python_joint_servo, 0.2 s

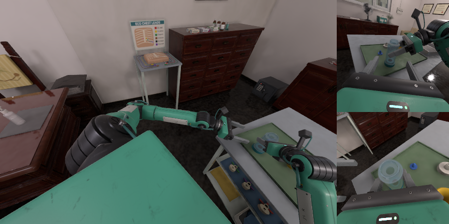R joints 32 14 -33 106 -150 70 3, 661 -16 85, 62 51 -59, 64 -77 0, 51. L joints 37 48 -56 116 -126 15 3, 589 74 112, 57 -81 -17, -82 -58 1, 80. Torso joints 565. Base. Camera 104 64 579, 45 55 -71, 78 -63 0
right.servo_j([0.551, 0.237, -0.574, 1.852, -2.623, 1.213, 0.056])
right.gripper.move(0.051)
left.servo_j([0.645, 0.841, -0.982, 2.018, -2.203, 0.258, 0.058])
left.gripper.move(0.080)
torso.move(0.565)
base.move(0.000, 0.000, 0.000)

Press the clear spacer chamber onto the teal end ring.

right.servo_j([0.539, 0.239, -0.580, 1.831, -2.626, 1.193, 0.048])
right.gripper.move(0.041)
left.servo_j([0.651, 0.840, -0.987, 2.013, -2.197, 0.257, 0.056])
